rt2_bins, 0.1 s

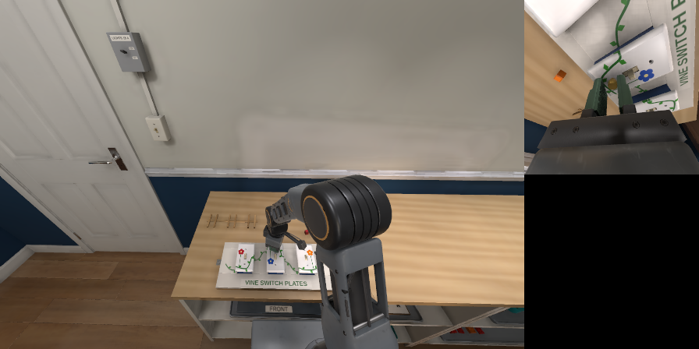R 415 115 80, 0 0 -100, -93 37 0, 20. Base. Camera 27 167 730, 80 0 -60, 1 -100 0

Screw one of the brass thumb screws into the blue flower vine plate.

0 128 128 129 128 130 164 202 128 128 128
